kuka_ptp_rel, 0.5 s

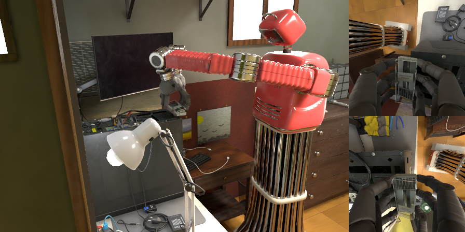R joints 98 19 -79 82 -90 97 55, 566 -37 418, 12 8 -99, -98 -15 -13, 39, tips 19 -29 147, 18 26 144, -18 26 145, -18 -29 147. L joints 106 7 -97 51 -60 104 55, 561 35 424, -30 -8 -95, 94 14 -30, 40, tips 18 26 146, 18 -29 147, -18 -30 147, -18 26 145. Torso joints 486. Camera 841 1113 758, -22 -92 -31, -97 24 -3

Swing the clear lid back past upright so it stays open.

R: PTP_REL {A1 0.01, A2 0.26, A3 -0.07, A4 0.66, A5 -0.52, A6 -0.34, A7 0.21}
R: GRIP(24.5)
R: SET_index({index_x 0.0, index_y -1.8, index_z -1.1})
R: SET_middle({middle_x 0.0, middle_y -1.9, middle_z -0.8})
L: PTP_REL {A1 -0.20, A2 -0.61, A3 0.04, A4 -1.39, A5 0.28, A6 0.78, A7 -0.41}
L: GRIP(24.9)
L: SET_index({index_x 0.0, index_y -0.3, index_z 1.3})
L: SET_ring({ring_x 0.0, ring_y -1.3, ring_z -0.5})
